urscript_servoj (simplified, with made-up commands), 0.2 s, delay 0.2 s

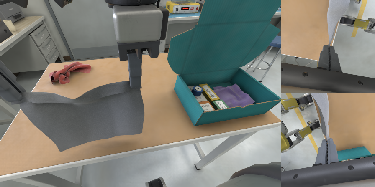R joints 121 30 -84 116 124 -96 7, 293 -67 246, -1 0 -100, 99 -12 -1, 2. L joints 124 44 -90 118 123 -99 -20, 319 142 247, 0 1 -100, -99 12 0, 2. Torso joints 318. Base. Head -17 46. Camera 117 -24 393, 67 -21 -72, -30 -96 0
right: servoj([2.1052, 0.5170, -1.4580, 2.0321, 2.1658, -1.6841, 0.1298])
right: rq_move(250)
left: servoj([2.1722, 0.7637, -1.5729, 2.0624, 2.1495, -1.7260, -0.3466])
left: rq_move(250)
set_torso([0.318])
set_base([0.000, 0.000, 0.0000])
set_head([-0.2998, 0.8007])

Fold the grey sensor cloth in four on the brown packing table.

right: servoj([2.1119, 0.6460, -1.4244, 2.1627, 2.2091, -1.7031, 0.1449])
right: rq_move(245)
left: servoj([2.2048, 0.6649, -1.5705, 2.0980, 2.1988, -1.6533, -0.2295])
left: rq_move(244)
